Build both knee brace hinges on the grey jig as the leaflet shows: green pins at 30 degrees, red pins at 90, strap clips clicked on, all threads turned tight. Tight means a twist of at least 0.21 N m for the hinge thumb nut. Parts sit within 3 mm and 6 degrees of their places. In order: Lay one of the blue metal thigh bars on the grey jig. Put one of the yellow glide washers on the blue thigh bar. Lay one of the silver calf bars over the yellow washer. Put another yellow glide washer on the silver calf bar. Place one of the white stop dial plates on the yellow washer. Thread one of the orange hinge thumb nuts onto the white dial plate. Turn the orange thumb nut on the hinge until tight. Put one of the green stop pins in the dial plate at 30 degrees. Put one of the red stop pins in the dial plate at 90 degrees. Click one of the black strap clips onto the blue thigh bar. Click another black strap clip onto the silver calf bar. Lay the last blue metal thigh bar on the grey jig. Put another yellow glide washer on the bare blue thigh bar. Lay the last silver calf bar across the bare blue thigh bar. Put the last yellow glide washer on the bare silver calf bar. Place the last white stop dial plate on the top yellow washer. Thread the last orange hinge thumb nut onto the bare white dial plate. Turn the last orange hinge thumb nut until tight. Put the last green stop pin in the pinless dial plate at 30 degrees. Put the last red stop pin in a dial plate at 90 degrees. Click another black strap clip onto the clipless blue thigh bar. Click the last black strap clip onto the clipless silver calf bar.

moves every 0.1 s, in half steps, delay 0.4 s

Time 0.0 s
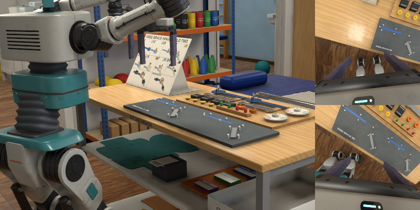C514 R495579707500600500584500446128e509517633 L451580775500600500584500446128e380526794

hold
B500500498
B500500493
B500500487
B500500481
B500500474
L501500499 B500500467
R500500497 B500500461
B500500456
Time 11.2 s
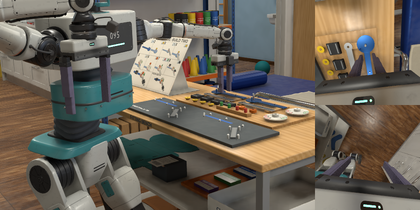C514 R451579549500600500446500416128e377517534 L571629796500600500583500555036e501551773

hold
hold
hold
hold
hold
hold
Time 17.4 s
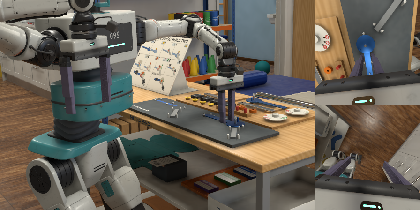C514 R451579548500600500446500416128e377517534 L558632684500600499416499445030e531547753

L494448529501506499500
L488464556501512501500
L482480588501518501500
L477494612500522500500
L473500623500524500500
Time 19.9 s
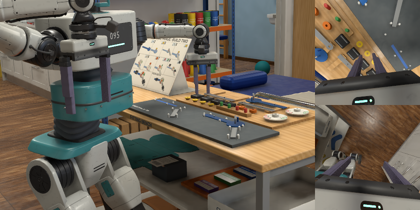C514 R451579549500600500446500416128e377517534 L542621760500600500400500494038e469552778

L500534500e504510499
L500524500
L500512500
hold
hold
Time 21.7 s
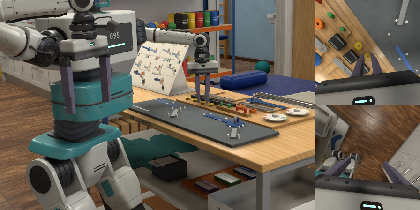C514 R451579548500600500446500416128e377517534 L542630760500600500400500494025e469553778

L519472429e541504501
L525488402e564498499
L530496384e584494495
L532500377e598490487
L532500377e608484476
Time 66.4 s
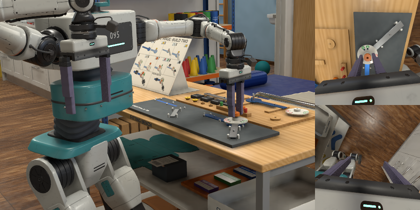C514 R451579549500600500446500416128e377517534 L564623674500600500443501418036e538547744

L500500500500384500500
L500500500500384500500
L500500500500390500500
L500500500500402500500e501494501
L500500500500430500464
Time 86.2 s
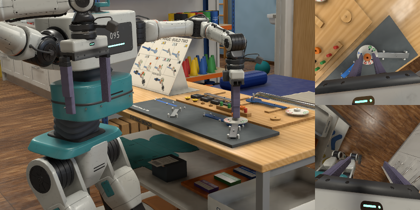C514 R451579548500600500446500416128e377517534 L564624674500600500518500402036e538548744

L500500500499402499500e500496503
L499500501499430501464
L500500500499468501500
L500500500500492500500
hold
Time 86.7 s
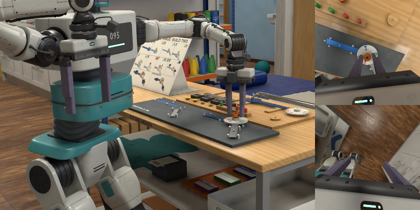C514 R451579549500600500446500416128e377517534 L564624675500600500594500467036e538547744

hold
hold
L500500500500520500500
L500500500500554500500
L500500500500584500500
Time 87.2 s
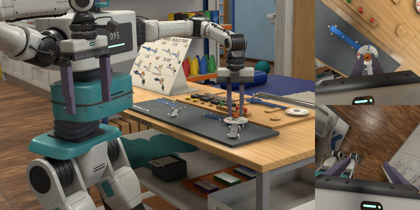C514 R451579548500600500446500416128e377517534 L564624675500600500598500481028e538547744

L500500500500604500500
L500500500500612500500
L500500500500614500500e501494501
L500500500500614500500
L500500500500614500500
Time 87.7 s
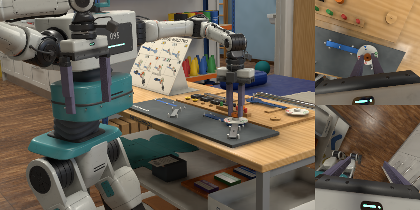C514 R451579548500600500446500416128e377517534 L564624674500600500571500430028e538547744

L500500500500616500500
L500500500500616500500
L500500500500614500500e501494501
L500500500500614500500
L501500499500614500500
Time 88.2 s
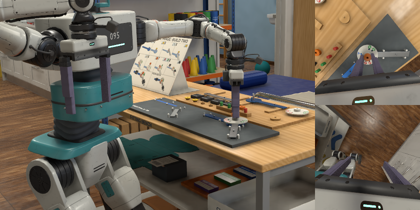C514 R451579548500600500446500416128e377517534 L564624674500600500470500405028e538547744

L500500500500614500500
L500500500500614500500
L500500500500616500500e501496499
L500500500500616500500
L500500500500614500500
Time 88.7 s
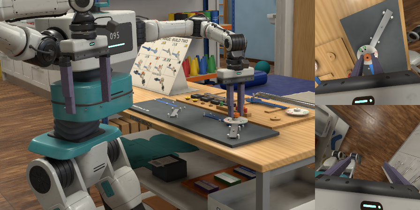C514 R451579548500600500446500416128e377517534 L564624674500600500401500483028e538547744

L500500500500614500500
L500500500500614500500e501496499
L500500500500608500500
L500500500500598500500
L500500500500584500500
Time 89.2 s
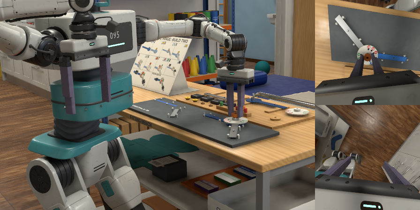C514 R451579548500600500446500416128e377516534 L564624674500600500440500580028e538547744

L501500501501570499500
L501500501501558499500
L501500501500550500500
L501500501500536500500
L500500500501518499500
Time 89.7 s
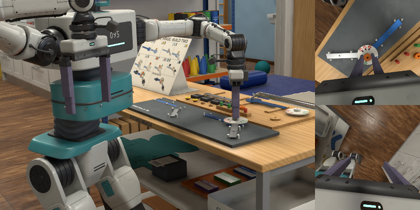C514 R451579548500600500446500416128e377516534 L564624674500600500522500598028e538547744

hold
hold
L501500501500504500510
L501500501500504500509
hold
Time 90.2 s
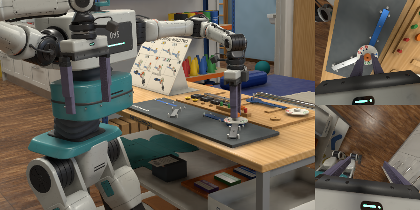C514 R451579548500600500446500416128e377516534 L564624674500600500545500589028e538547744

hold
hold
hold
hold
hold
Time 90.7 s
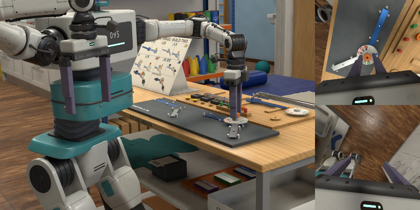C514 R451579549500600500446500416128e377516534 L564624675500600500546500589037e538547744

L499490499e503490500
L500478503500498500487
L500470518500488500500
L499470541500474500500
L501480567500458500500
L502492589500444500500
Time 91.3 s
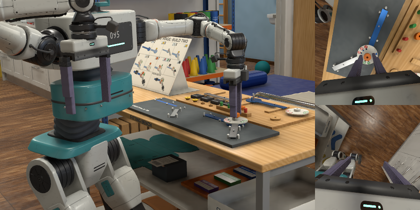C514 R451579548500600500446500416128e377516534 L564622675500600500546500589037e537546744

L503498605500436500500
L501500612501432501500
L500500608501432501500
L502500598500438500500e437508540
L503500578501452499500e450508528
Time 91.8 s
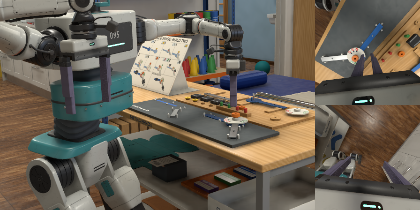C514 R451579548500600500446500416128e377516534 L565617695501600499504501600024e525546759

L501502558503464500500e465506518
L501506543501474501500e477502510
L501510528500482500500e485500508
L501514516500490500500e491502502
L500518508
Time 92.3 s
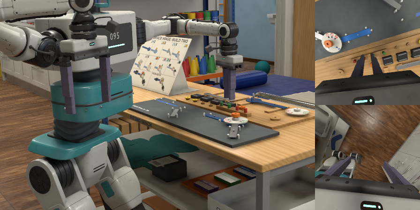C514 R451578549500600500446500416128e377517534 L565617719500600500453500589024e509547770

hold
hold
L500500500
hold
hold
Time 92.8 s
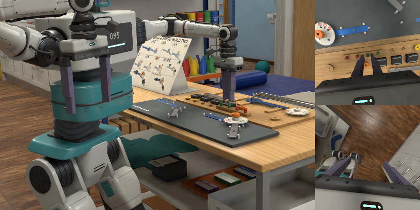C514 R451579548500600500446500416128e377517534 L565621723500600500446500584024e507548771

L500506500
L500514500
L500524500500498500500
L500530500
L500526500
L500516500
L500508500
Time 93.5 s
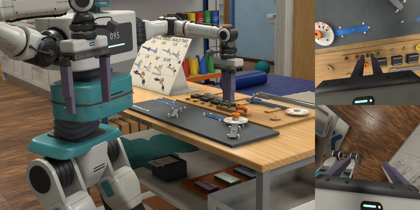C514 R451579548500600500446500416128e377517534 L565623723500600500446500584024e507547771

hold
hold
L500498500501500499476
hold
L500500500
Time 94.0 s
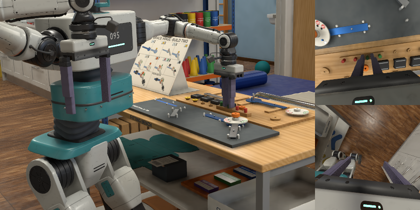C514 R451579548500600500446500416128e377517534 L565628723500600500445500584024e507547770

hold
hold
hold
hold
hold
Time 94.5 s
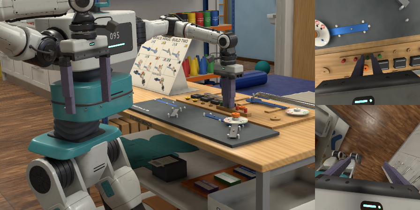C514 R451579548500600500446500416128e377517534 L565628723501600500445500584013e507547770

L500488500
L501472499
L500452497
L499440493499494501500
L500450473500478503500
L504468451501460501500
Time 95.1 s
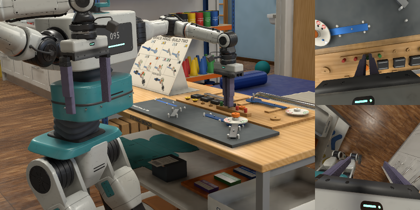C514 R451579549500600500446500416128e377517534 L565625723501600500445500584011e507547770

L507486427500442500500
L506496408500428500500
L504500400500418500500
L506500396499414499500
Re500500500 L507502397499414499500e566490438
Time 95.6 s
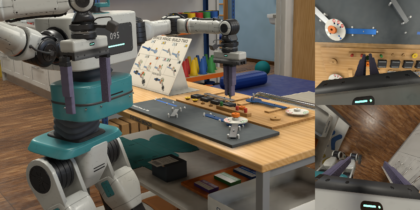C514 R451579548500600500446500416128e377517534 L566614713500600500423500564011e514546767

L506502398499416501500
L507500403497420500500
L505502412499428499500
L504508432499442499500
L503520452500460500500
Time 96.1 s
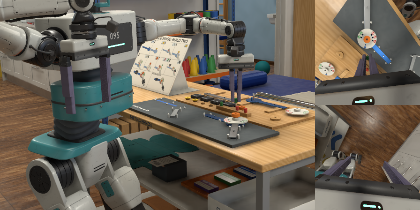C514 R451579548500600500446500416128e377517534 L567614684500600501400500490011e533544751

L503528476499478501500
L500532494
L499528501
L500520500
L500510500
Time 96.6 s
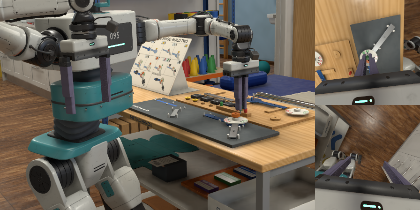C514 R451579548500600500446500416128e377517534 L568618668500600501416500446011e542545738

hold
hold
hold
hold
L500502500
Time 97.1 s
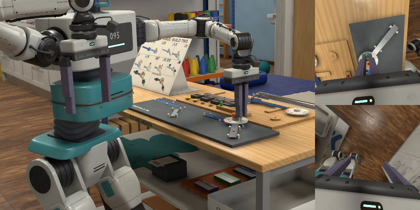C514 R451579548500600500446500416128e377517534 L568622668500600500416500446011e542547738

L500506500
L500508500501500499500
L500510500
L500510500
L501510501
L500510500
L500510500
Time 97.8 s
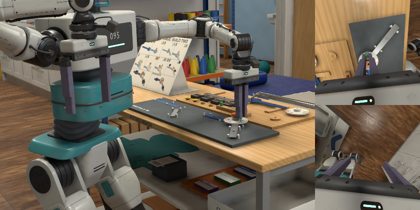C514 R451579549500600500446500416128e377517534 L568623668500600500416500446011e542547738

L500508500500500500510
L500504500500500500507
hold
hold
hold
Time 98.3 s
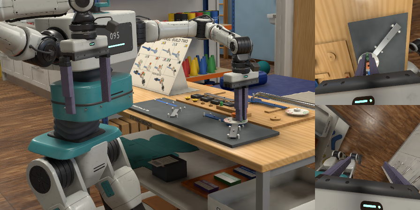C514 R451579548500600500446500416128e377517534 L568626668500600501416501446011e542548737

hold
hold
hold
L500486500
L500474503500500500506e500486506
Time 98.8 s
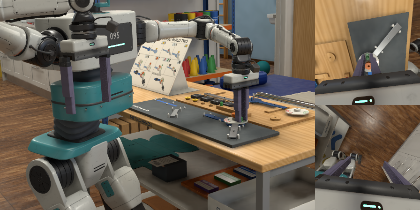C514 R451579548500600500446500416128e377517534 L568627668500600501416501446018e542548737

L502464511e492482512
L508460527
L517468558
L524484586
L527494602
L528498604
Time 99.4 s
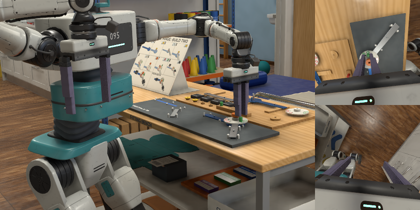C514 R451579548500600500446500416128e377517534 L569619671500600501416501446024e540545740

L525500585
L518502565
L512506546
L510510532
L506516516
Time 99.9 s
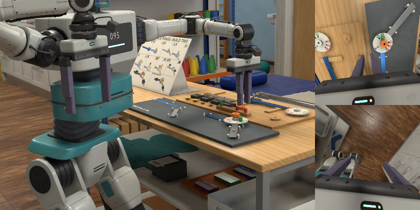C514 R451579549500600500446500416128e377517534 L576617696500600500416500446024e529546755

L502518509
L501510504
hold
hold
hold
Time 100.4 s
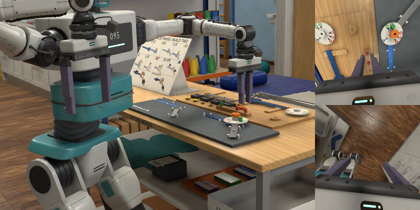C514 R451579548500600500446500416128e377517534 L578620704500600500416500446024e526546758

hold
L500508500
L500514500499498501500
L500524500
L500530500
L500526500
L500516500
L501508499
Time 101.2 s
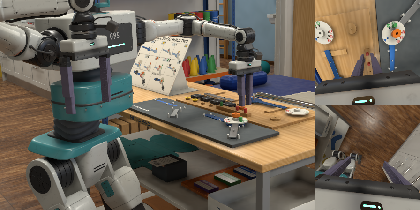C514 R451579548500600500446500416128e377517534 L578623704500600500416500445024e526547758

hold
hold
L497498500500500500476
hold
L500500500
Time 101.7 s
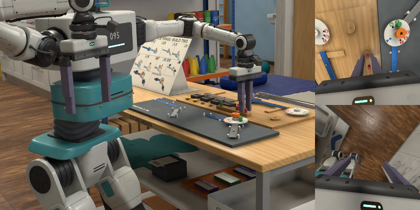C514 R451579548500600500446500416128e377517534 L578628704500600500417500445024e527547757

hold
hold
hold
hold
hold
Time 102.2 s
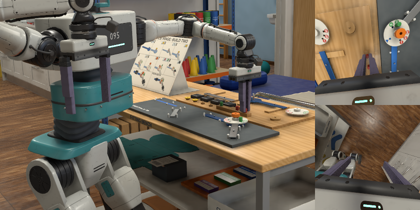C514 R451579548500600500446500416128e377517534 L578628704500600500417500445011e526547757

L500490500
L500476500
L500456500
L499442496500496500500
L489450485500484500500
L478464469500470500500
L465480449500452500500
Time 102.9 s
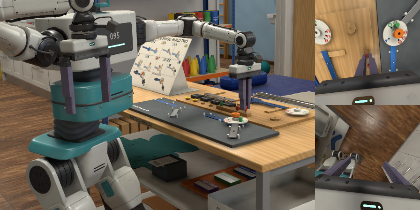C514 R451579549500600500446500416128e377517534 L578622704500600500416500445011e526547758

L454492434500436500500e518492481
Re500496500 L447500426501428501500e525490474
L446502425499424501500
L450502429499428501500
L455504438499438501500
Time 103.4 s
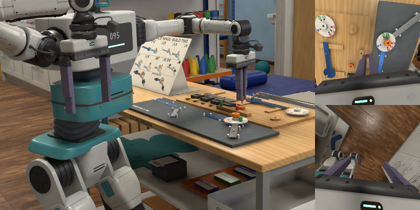C514 R451578548500600500446500416128e377516534 L571613693501600500442501419011e528545756

L467512454499454501500
L479522471499470501500
L489530485499484501500
L499530496
L500524500
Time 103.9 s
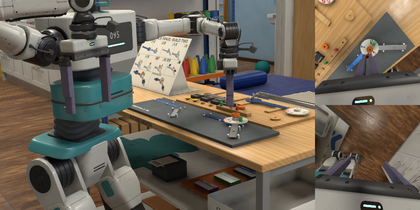C514 R451579548500600500446500416128e377516534 L558615676500600501498501400011e535545747

L500516500
L500508500
hold
hold
hold
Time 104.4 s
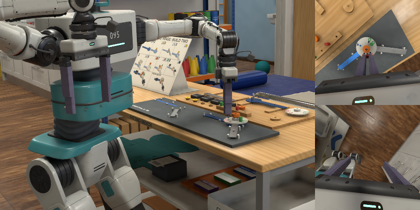C514 R451579548500600500446500416128e377516534 L557622674500600500505500400011e536547746

hold
L500502500
L500506500
L500510500
L500512500
L500512500
L500510500
L500510500
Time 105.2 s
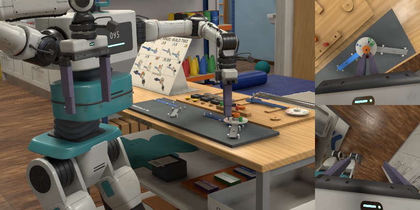C514 R451579548500600500446500416128e377516534 L557623674500600500505500400011e536547746

L500510500e501496499
Re503508497 L501508501501500499510
L501502501500500497507
L500500500500500500500
hold
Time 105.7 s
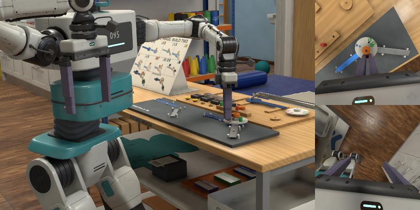C514 R451578548500600500446500416128e377516534 L557626674500600500505500400011e537547745

hold
hold
hold
hold
L500486500
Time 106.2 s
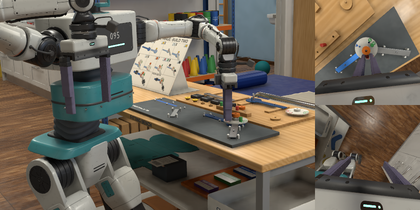C514 R451579549500600500446500416128e377517534 L557626674500600500505500400018e537548745

L500472503500500500533
L501462513500504500500
L501460531500512500500
L502470565500524500500
L502484598500534500500
L502494616500540500500
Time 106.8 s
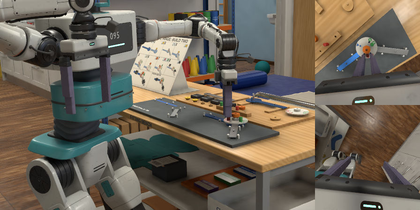C514 R451579548500600500446500416128e377517534 L557621675500600500504500400033e536547747

L503500626501544501500
L503500629501546501500
L501500630503548500500
Re499500499 L501500630503548500500e413504541
L503500629501546499500e423506528
